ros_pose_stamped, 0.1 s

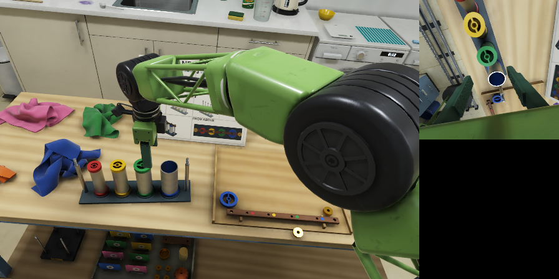R 1008 203 182, 0 0 -100, 84 -54 0, 72. Base. Camera 475 374 760, 60 -41 -68, -50 -86 8
pose: {position: {x: 1.0079, y: 0.2030, z: 0.1824}, orientation: {x: -0.876, y: -0.481, z: 0.001, w: 0.000}}
gripper: {position: 0.0719}
base: {forward: 0.0000, left: 0.0000, turn_left: 0.000}

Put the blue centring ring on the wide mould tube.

pose: {position: {x: 0.9814, y: 0.1663, z: 0.1906}, orientation: {x: -0.902, y: -0.432, z: 0.001, w: 0.000}}
base: {forward: -0.0001, left: -0.0001, turn_left: 0.000}
